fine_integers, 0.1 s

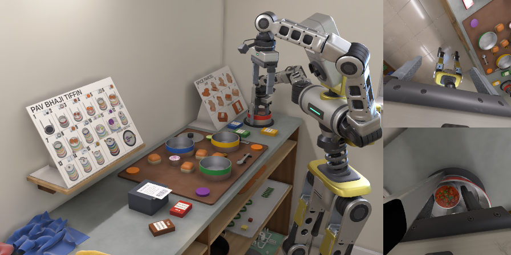R -14 -776 39, -14 -8 -99, -49 87 0, 61. L 389 110 508, 0 0 -100, 0 -100 0, 110. Base. Camera 957 1390 928, -23 -90 -38, -97 25 0
-1448,-77553,3861,7601,-28910,633,6061,38912,10970,50754,31410,19,12,11000,0,0,0

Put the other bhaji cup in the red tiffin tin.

-1456,-77552,3960,7605,-28916,646,2061,38907,10970,50756,31409,19,12,11000,1,1,5
